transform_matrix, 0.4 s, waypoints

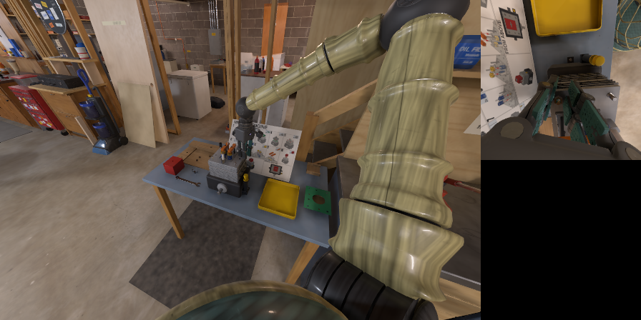R 668 -414 215, 0 0 -100, -25 97 0, 21. Base. Head -32 38. Camera 123 -46 683, 67 -42 -62, -53 -85 0
matrix: -0.970 -0.245 0.003 0.668 -0.245 0.970 0.002 -0.414 -0.003 0.001 -1.000 0.215; gripper: 0.021
base: 0.000 0.000 0.000
head: -0.560 0.663

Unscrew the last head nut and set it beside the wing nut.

matrix: -0.917 0.400 0.001 0.668 0.400 0.917 -0.001 -0.403 -0.002 -0.001 -1.000 0.214; gripper: 0.009
head: -0.557 0.662
